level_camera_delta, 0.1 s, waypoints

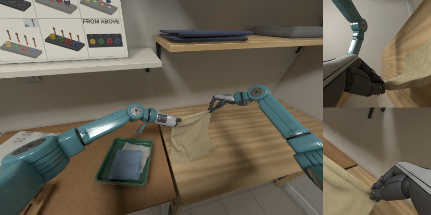R 283 396 476, -38 93 -2, -46 -16 87, 0, tips 15 45 125, 22 52 126, 2 46 125. L 71 402 392, 48 64 59, -86 24 45, 0, tips 14 -42 125, 21 -51 126, 3 -50 125. Base. Head -12 38. Camera 592, 0 62 79, 100 0 0

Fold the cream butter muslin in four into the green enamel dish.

R505487486502501502500t504533484i496476488m502491495 L505491485488484485500t506467484i497523489m501511494 B500500500 E499500
